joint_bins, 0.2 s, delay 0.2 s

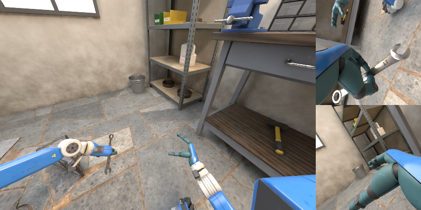R joints -26 18 -12 123 -11 -1 97, 468 -170 375, 67 73 -14, 74 -62 26, 96, tips 15 -12 123, 21 106 124, 4 106 125. L joints 40 71 -62 106 -80 33 102, 523 200 293, 42 -4 -91, 9 100 0, 6, tips 17 -30 107, 18 -57 108, 6 -45 63. Torso joints 76. Base. Head -10 35. Camera 138 -15 884, 81 -14 -57, -18 -98 0

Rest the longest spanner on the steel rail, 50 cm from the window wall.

128 128 128 128 128 128 128 255 128 128 128 128 128 128 128 128 128 128 128 128 128 128 128 128 0 128 128 128 128 128 128 128 128 128 128 150 125 132 128 128
